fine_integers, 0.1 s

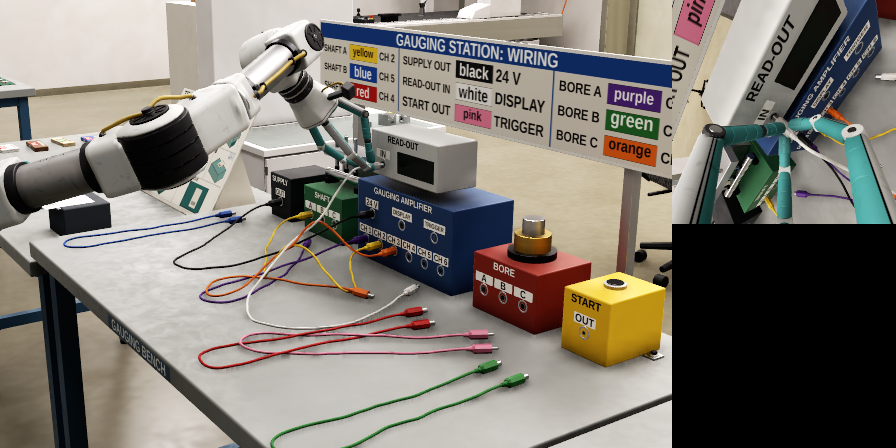R 831 -136 1056, 70 13 -71, -70 -12 -71, 7, tips 0 -5 196, 11 7 199, -10 7 199. Base. Camera 98 -1699 1447, 38 88 -28, 92 -39 -1
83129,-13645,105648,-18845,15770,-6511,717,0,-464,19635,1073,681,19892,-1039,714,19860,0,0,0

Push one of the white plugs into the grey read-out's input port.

82767,-13760,105446,-18798,15737,-6554,0,0,-299,19573,-937,-194,19111,913,-160,19085,13,-4,1
